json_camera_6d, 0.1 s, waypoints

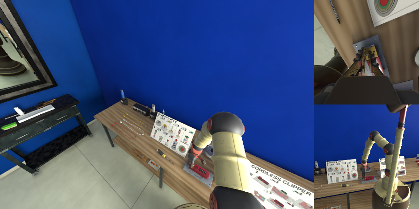R 286 508 908, -1 81 58, 81 -34 48, 7. Base. Camera 1014, 0 -81 -59
{"arm": {"position": [0.286, 0.508, 0.908], "rotation": [-0.591, -0.471, 0.655, 0.806, -0.339, 0.485], "gripper": 0.007}, "base": [0.000, 0.000, 0.000]}

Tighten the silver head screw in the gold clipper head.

{"arm": {"position": [0.290, 0.507, 0.910], "rotation": [-0.123, -0.579, 0.806, 0.992, -0.072, 0.099], "gripper": 0.000}, "base": [0.000, 0.000, 0.000]}
